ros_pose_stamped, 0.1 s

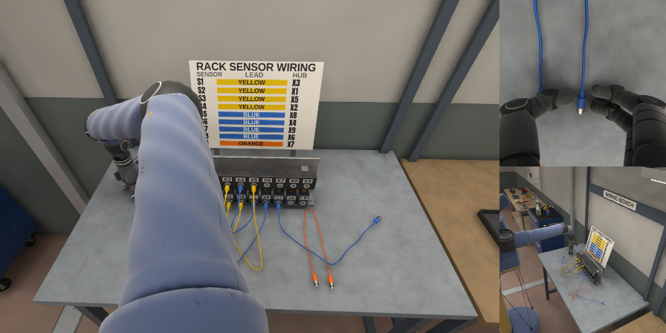R 880 174 2, 0 0 -100, -63 -77 0, 25, tips 0 -25 159, 15 22 160, -15 23 160. Base. Camera 157 -264 853, 72 -1 -70, -2 -100 0
pose: {position: {x: 0.8800, y: 0.1742, z: 0.0023}, orientation: {x: 0.942, y: -0.337, z: -0.002, w: 0.001}}
gripper: {position: 0.0247}
thumb: {thumb_x: 0.0000, thumb_y: -0.0246, thumb_z: 0.1588}
index: {index_x: 0.0152, index_y: 0.0222, index_z: 0.1600}
middle: {middle_x: -0.0152, middle_y: 0.0229, middle_z: 0.1601}
base: {forward: 0.0000, left: 0.0000, turn_left: 0.000}

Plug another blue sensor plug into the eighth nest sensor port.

pose: {position: {x: 0.8788, y: 0.1743, z: -0.0005}, orientation: {x: 0.942, y: -0.336, z: -0.003, w: 0.002}}
gripper: {position: 0.0207}
thumb: {thumb_x: 0.0000, thumb_y: -0.0216, thumb_z: 0.1588}
index: {index_x: 0.0152, index_y: 0.0192, index_z: 0.1600}
middle: {middle_x: -0.0152, middle_y: 0.0199, middle_z: 0.1601}
